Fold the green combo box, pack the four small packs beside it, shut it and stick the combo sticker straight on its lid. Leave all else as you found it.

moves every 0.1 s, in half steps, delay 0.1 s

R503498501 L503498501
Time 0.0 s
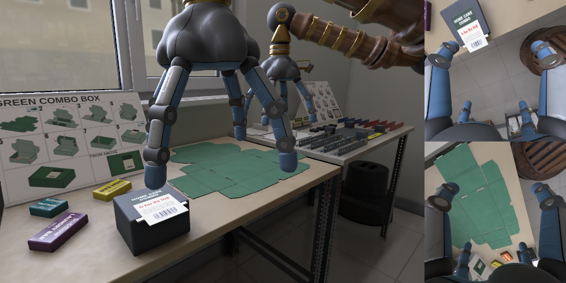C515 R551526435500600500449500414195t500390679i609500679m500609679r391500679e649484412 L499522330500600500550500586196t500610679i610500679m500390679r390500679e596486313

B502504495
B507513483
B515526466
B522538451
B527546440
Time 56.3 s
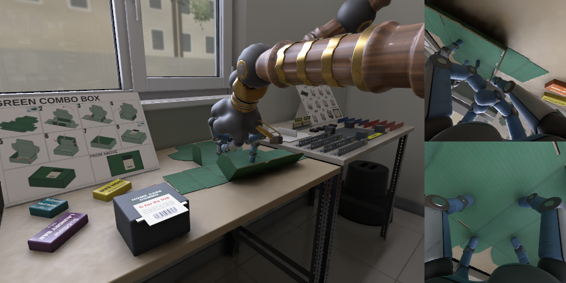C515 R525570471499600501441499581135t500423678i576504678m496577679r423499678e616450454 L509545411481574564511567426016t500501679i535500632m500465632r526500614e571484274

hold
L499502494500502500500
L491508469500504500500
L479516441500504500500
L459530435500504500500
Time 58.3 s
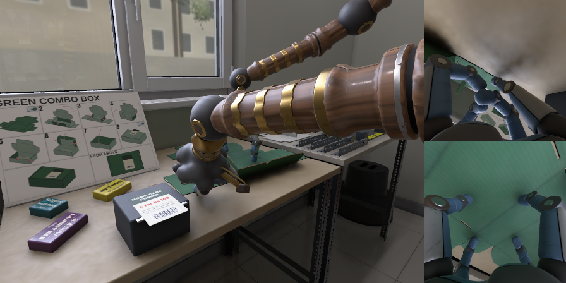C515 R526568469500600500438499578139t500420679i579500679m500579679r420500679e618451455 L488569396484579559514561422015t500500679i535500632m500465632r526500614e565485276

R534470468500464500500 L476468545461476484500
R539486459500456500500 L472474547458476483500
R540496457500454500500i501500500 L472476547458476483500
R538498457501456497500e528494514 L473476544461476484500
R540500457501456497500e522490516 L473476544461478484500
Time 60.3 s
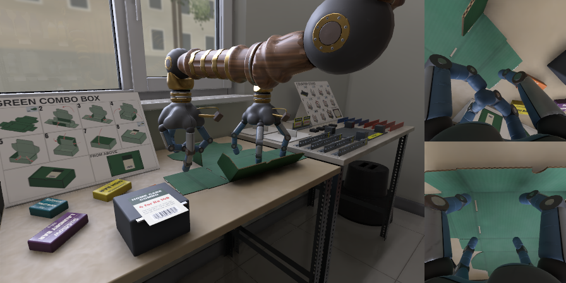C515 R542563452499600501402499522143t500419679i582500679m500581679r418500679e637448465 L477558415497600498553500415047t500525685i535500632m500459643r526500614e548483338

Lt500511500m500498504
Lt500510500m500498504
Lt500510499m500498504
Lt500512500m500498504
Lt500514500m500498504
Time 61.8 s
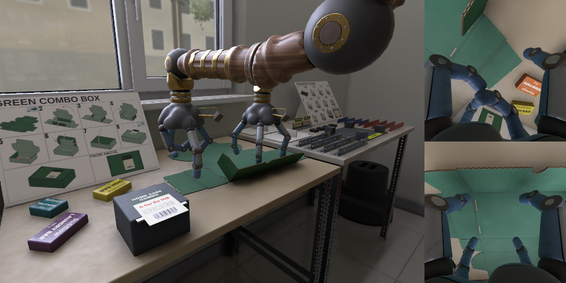C515 R542563452499600501402499522143t500419679i582500679m500581679r418500679e637448465 L476558415497600498553500415128t500593679i535500632m500446661r526500614e548483338

Lm500496503
Lm500496503
Lm500496503
Lm500496503
Lm500496503
Lt500502500m500496503
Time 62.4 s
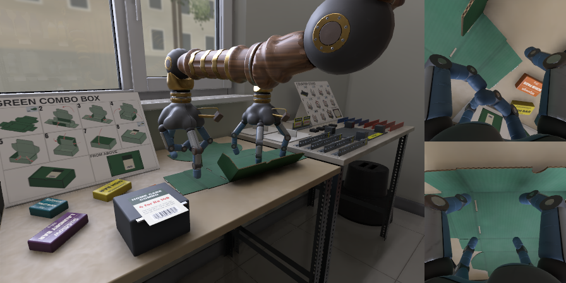C515 R542563452499600501402499522143t500419679i582500679m500581679r418500679e637448465 L476558415497600498553500415136t500595679i535500632m500439667r526500614e548483338

Lm500496503
Lt500502500m500496503
Lm500496502
Lm500496502
Lm500496502
Lm500496502
Lm500496502
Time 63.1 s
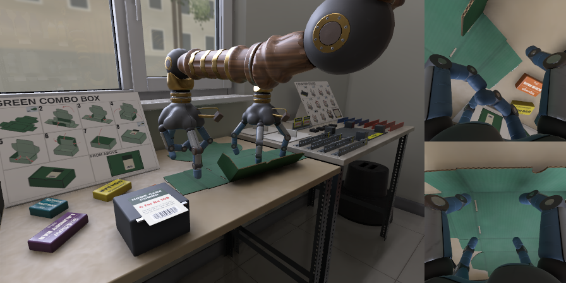C515 R542563452499600501402499522143t500419679i582500679m500581679r418500679e637448465 L476558415497600498553500415149t500597679i535500632m500429673r526500614e548483338

Lm500496502
Lm500496502
Lm500495502
Lm500495502
Lm500495501
Lm500495501
Lm500495501
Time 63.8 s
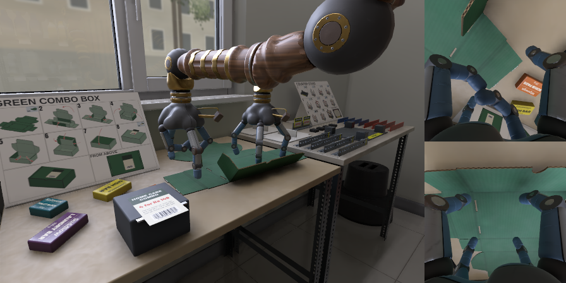C515 R542563452499600501402499522143t500419679i582500679m500581679r418500679e637448465 L476558415497600498553500415159t500597679i535500632m500419677r526500614e548483338

Lm500495501
Lm500495501
Lm500495501
Lm500495501
Lm500495501
Lm500495500
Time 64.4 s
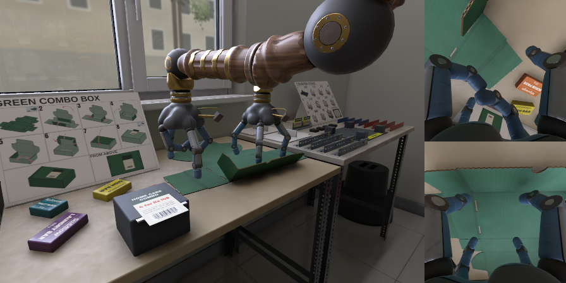C515 R542563452499600501402499522143t500419679i582500679m500581679r418500679e637448465 L476558415497600498553500415169t500597679i535500632m500409679r526500614e548483338

Lm500497500
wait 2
Rt500501500m500499500 L501500497
Rt500506500i494500500m500494500r505500500 L505512496500498500500
Rt500511500i489500500m500489500r511500500 L506526493498496501500
Ri489500500m500495500r511500500 L505532491
Rt500503500i492500500m500492500 L504532494
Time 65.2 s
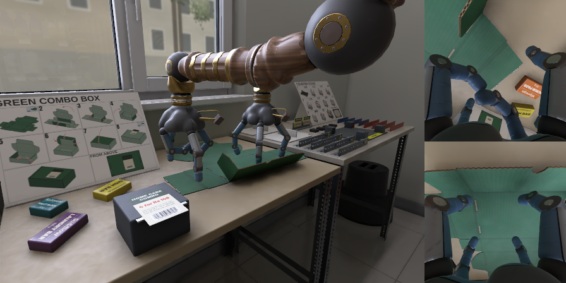C515 R542563452499600501402499522131t500425679i576500679m500576679r423500679e637448465 L477561414497600498554500416173t500597679i535500632m500405679r526500614e548483337

Rt500498500i499500500m500498500r501500500 L502526495
R502502499t500502500i496500500m500496500r504500500 L503518497
R501526497t500513499i483500498m500484498r518500498 L501512497
R501548497500498500500t500502500i500501500m500499500r501500500 L501510497
R501550497i505500500r495500500 L501508497
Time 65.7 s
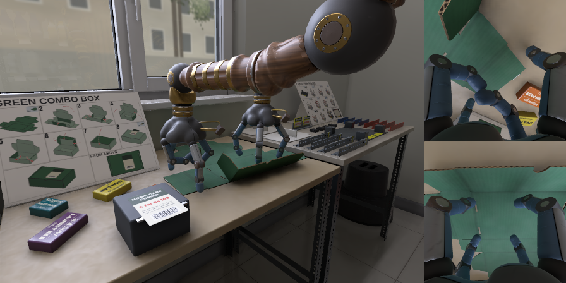C515 R542565452499600501402499522114t500432679i565500679m500566679r435500679e636449464 L477568413497600497554499416173t500597679i535500632m500405679r526500614e548483337

R502538499 L502506499
R503530497i507501501m500504500 L500508500
Ri508501502m500505501r492501501 L500508500
Rt500497501i510501502m500505501r491501501 L498506501500498500500
Rt500496501i511501502m500506501r490501501
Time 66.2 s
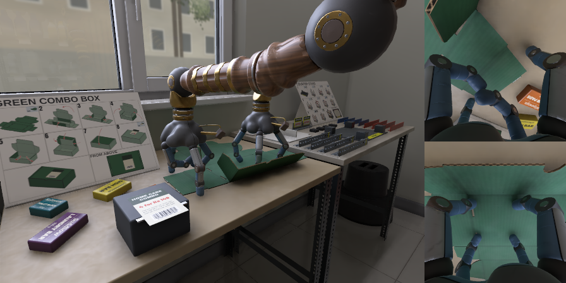C515 R542570452500600501402499521114t500432678i563499677m500566678r436499678e634451461 L478570413497600498554500416173t500597679i535500632m500405679r526500614e548483338

Ri513502502m500507501r489501501 L500500500500500500500
Ri514502503m500508502r488502502
Rt500495502i515502503m500509502r489502502 Lm499499500
Ri516503503r489501502 L500498500
Rt500494502i518503503m500509502
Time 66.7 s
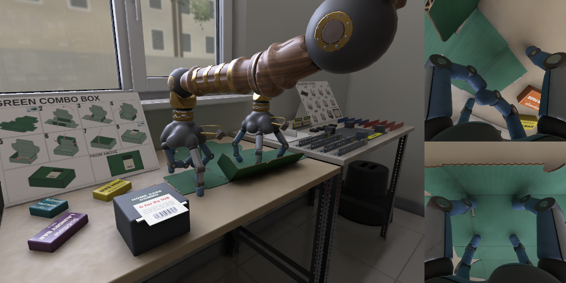C515 R542570452499600501402499521116t500432679i564499678m500567679r432500678e634451461 L478571413497600498555500416173t500597679i535500632m500405679r526500614e548483338

Ri517503502m500509501r490501501 L500498500
Rt500494501i517503502 Lm500501500
Rr492502501 Lm501501500
Rt500494500i514503501
Ri512503501 Lt500485501m500509501
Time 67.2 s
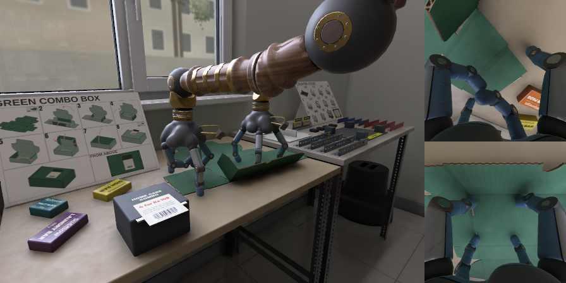C515 R542570452499600500402499521120t500431679i572500679m500571679r429499679e634451461 L477571413497600498555500416173t500597679i535500632m500405679r526500614e548483338

Rt500493500i510503501 Lt500477502m500515502
Rt500497500i506502501m500502500r497502501 Lt500479501m500515502
Rt500505500i492500500m500492499r507501500 Lt500484499m500515501
Rt500511499i483500499m500484498r516501499 Lt500487497m500515500
Rt500517498i474500498m500476497r524500497 Lt500486497m500515500
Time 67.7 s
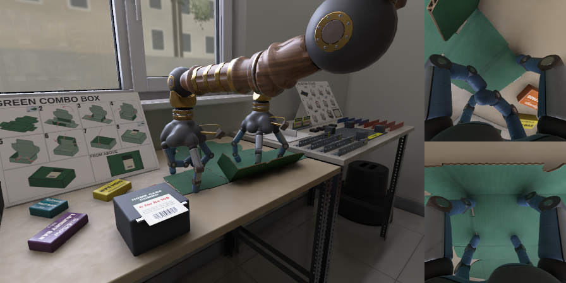C515 R542570452499600500402499521121t500430679i576500678m500571679r429500678e634451461 L477570413497600498555500416131t500571680i535500632m500421680r526500614e548483337

Rt500514498i476500498m500483497r522500497 Lt500488496m500515500
Rt500505500i481499500m500496500r511500500 Lt500489497m500515499
Rt500498501i490499501m500506502r497500502 Lt500489498
Rt500496501i498499501m500510502r492500502 L500502500t500486498
Rt500495501i500500501m500512502r490500502 Lt500481497
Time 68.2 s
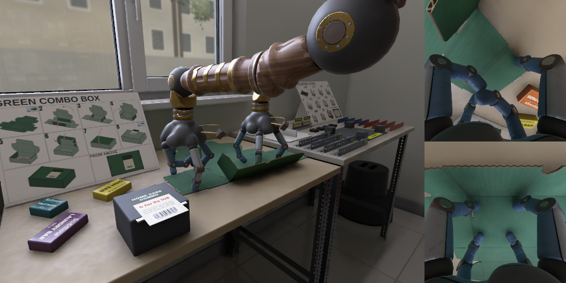C515 R542570451500600499402500521093t500440677i563500677m500552676r446500676e633451461 L477570413496600499555501416125t500568678i535500632m500424680r526500614e548483337

Rt500494501i502500501m500513502r489500502 Lt500479497
Rt500493502i503500502r488501503
Ri504500502m500511503r488500503 L501500502
Rm500511502 L502488504498500501500
Rt500493501i505501502r489501502 L502472506497500503500
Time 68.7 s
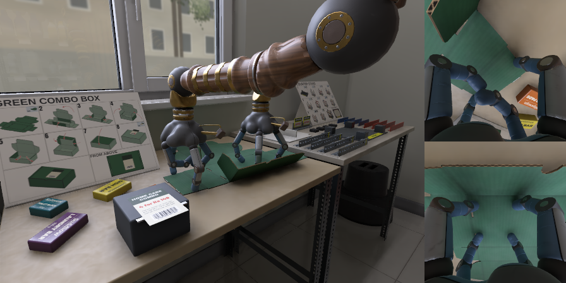C515 R542570451500600500402500521100t500439677i563499677m500558677r443499677e633451461 L478570413497600498555500416125t500566679i535500632m500422680r526500614e548483337

R507528501i505501502 L508460508496500506500
Rt500493501r490501502 L513452510494500507500
L517448514494498507500
Ri506501502 L521448519492498508500
Rm500507502 L527452523491500510500
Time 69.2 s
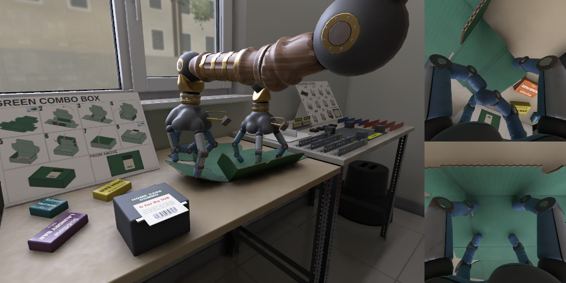C515 R542570451500600500402499521104t500438677i563499677m500562677r439499677e634451461 L480558414490599494554501416125t500565679i535500632m500421680r526500614e550484336

L533454525491500510500
L535458526491498510500
L539464529491498510500
R506528499 L541470530491498510500
L545474533491498510500
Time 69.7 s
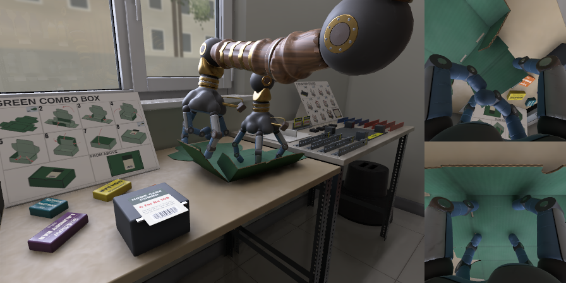C515 R542570452499600501402499521105t500438677i563499677m500563678r437499677e634451461 L489547420479597487554501416125t500565679i535500632m499421680r526500614e553484338

L547478534491498510500
L545482533491498510500
L527492523
L508498509
L489506496502498495500
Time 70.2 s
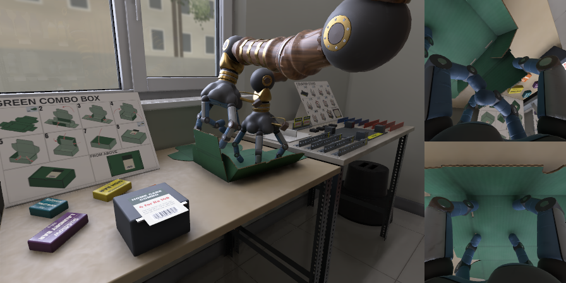C515 R542570452499600501402499521106t500438677i564499677m501563678r435499677e634451461 L498543426471594482554500416125t500565679i535500632m500421680r526500614e556483342

L477512488503498492500
L471516484505498491500
L471518484505498491500
L472518486505498491500
L474518485505498491500
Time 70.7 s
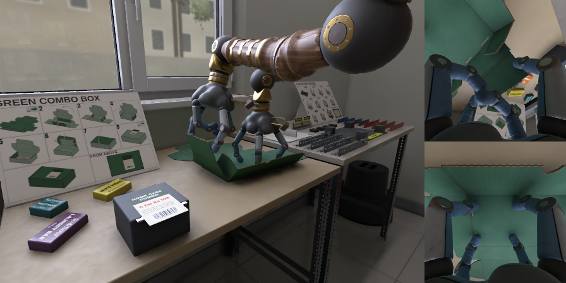C515 R542570452499600501402499521107t500437677i564499677m501564678r434499678e634451461 L492545422476596485554500416125t500565679i535500632m499421680r526500614e554483340

L474516485505498491500
L474514485505498491500
L483508490
hold
hold
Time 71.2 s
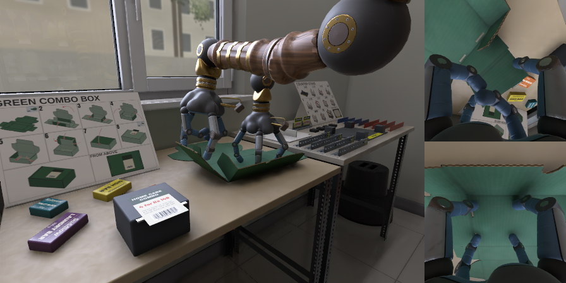C515 R542570452499600501402499521107t500437677i564499677m501564678r434499678e634451461 L487549419482598488555500416124t500565679i535500632m501421680r526500614e553484338

Lr500500501
Lt500492500i504500513m499511501r492500520
Lt500507503i524500537m499496503r456500558
Lt500535502i555500544m499484501r409500567
Lt500542500i567500529m499470498r388500543
Lt500530497m500475497r407500510
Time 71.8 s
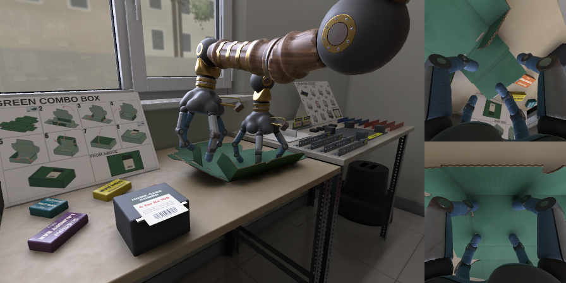C515 R542570452499600501402499521107t500437677i564499677m501564678r434499678e634451461 L487549419482598488555500416157t500587683i574500677m500411682r466500680e552484338

Lt500513497m500485497r445500493
Lt500507498i507500499
Lr491500497
hold
hold
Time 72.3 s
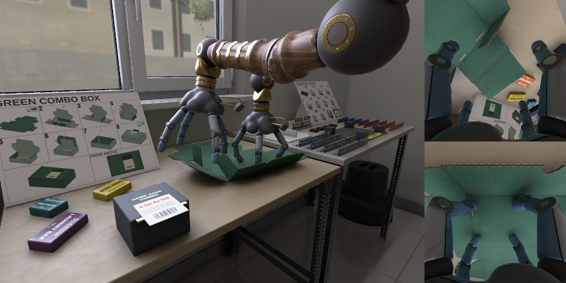C515 R542570452499600501402499521107t500437677i564499677m501564678r434499678e634451461 L487549419482598488555500416196t500611679i610500679m500390679r391500679e552484338

Lt500497499i501500498m500500499r501500499
Lt500485505i486500504m500515504r515500504
Lt500477507i485500504r515500504
Lt500476506i485500504m500515504r515500504
Lt500476504i485500503m500515503r515500503
